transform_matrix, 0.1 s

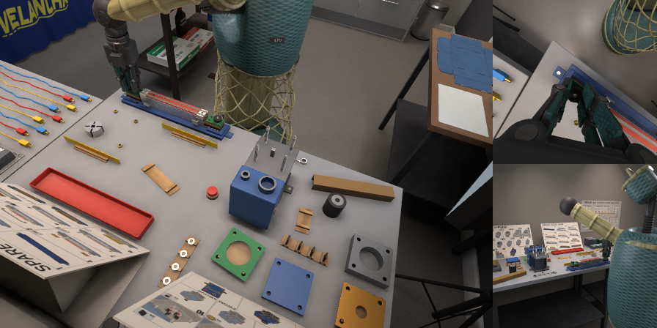R 367 -548 71, 0 -1 -100, 26 96 -1, 22. Base. Camera 1212 -364 668, -60 18 -78, 19 98 8
matrix: -0.964 0.264 0.000 0.367 0.264 0.964 -0.006 -0.548 -0.002 -0.006 -1.000 0.071; gripper: 0.022
base: 0.000 0.000 0.000

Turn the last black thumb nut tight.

matrix: -0.751 0.660 -0.003 0.367 0.660 0.751 -0.005 -0.547 -0.002 -0.006 -1.000 0.071; gripper: 0.000
